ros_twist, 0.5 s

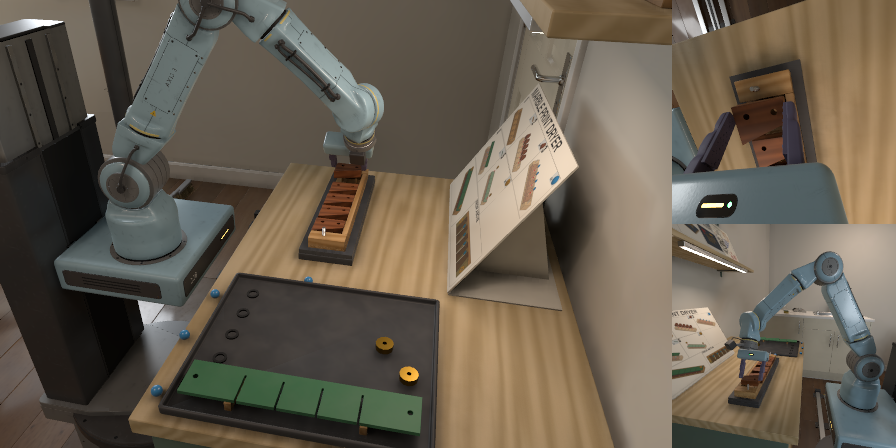R 513 184 76, 0 51 -86, 100 -1 -1, 58. Base. Camera 655 -872 575, -16 84 -53, 98 20 2

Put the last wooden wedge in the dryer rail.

twist: {linear: {x: 0.000, y: -0.001, z: -0.028}, angular: {x: 0.00, y: 0.00, z: 0.00}}
gripper: {position: 0.050}
cmd_vel: {linear: {x: 0.000, y: 0.000}, angular: {z: 0.000}}
